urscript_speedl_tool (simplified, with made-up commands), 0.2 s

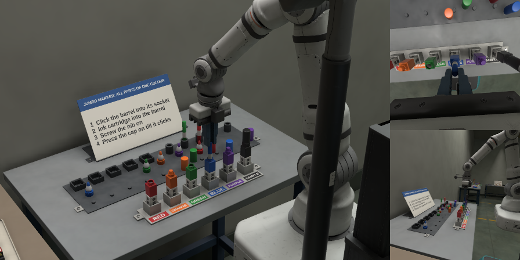R 35 878 1482, 0 100 0, 81 0 59, 12. Base. Camera 1036, 0 49 87, 100 1 0

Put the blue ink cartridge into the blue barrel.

speedl(in_tool([0.001, 0.000, 0.120, 0.00, 0.00, 0.00]), a=5)
rq_move(233)
set_base([0.000, 0.000, 0.00])
